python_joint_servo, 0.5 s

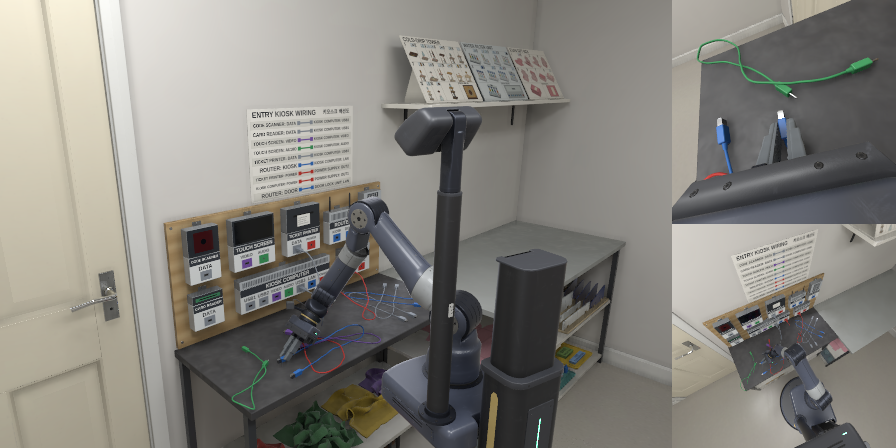R joints -25 55 90 68 47 -131, 439 340 16, -13 68 -72, 98 20 0, 11. Torso joints 442. Base. Camera -828 842 820, 85 -46 -27, -48 -88 0
arm.servo_j([-0.428, 0.963, 1.571, 1.184, 0.821, -2.290])
arm.gripper.move(0.011)
torso.move(0.442)
base.move(0.000, 0.000, 0.000)

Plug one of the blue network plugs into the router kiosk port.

arm.servo_j([-0.415, 0.874, 1.601, 1.136, 0.842, -2.214])
arm.gripper.move(0.000)
